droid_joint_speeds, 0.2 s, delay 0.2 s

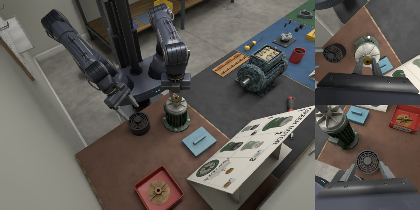R joints -7 -1 1 113 -5 44 150, 436 -173 115, 42 31 -85, 59 -81 0, 70. L joints -52 46 -44 55 11 95 -14, 511 17 174, 0 0 -100, 51 86 0, 24. Torso joints 334. Base. Camera 976 -234 795, -59 21 -78, 43 90 -9

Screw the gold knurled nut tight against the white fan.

[0.00, 0.00, 0.00, 0.00, 0.00, 0.00, 0.00, 0.36, 0.13, -0.08, 0.35, 0.02, -0.25, -0.03, -1.96, 0.87, 0.000, 0.000, 0.000, 0.00]
